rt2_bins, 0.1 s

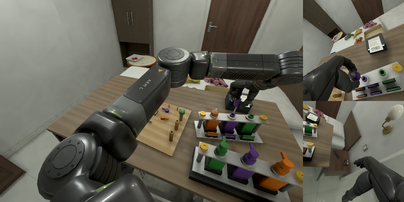R 365 -336 1190, 0 0 -100, 100 0 0, 96, tips 15 -12 123, 21 106 124, 4 106 125, -13 107 122, -28 104 102. L 605 196 1044, -3 0 -100, -54 -84 2, 26, tips 15 -25 125, 23 -66 125, 7 -66 125, -10 -43 56, -22 -42 51. Base. Head 54 37. Camera 62 69 1397, 44 65 -62, 81 -59 -3

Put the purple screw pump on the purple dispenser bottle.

0 128 128 128 128 128 128 0 128 128 128 128 128 128 128 128 128 128 128 128 128 128 128 129 128 121 123 131 128 228 128 128 128 128 128 128 128 128 128 128 128 128 128 128 128 128 128 128 128 128
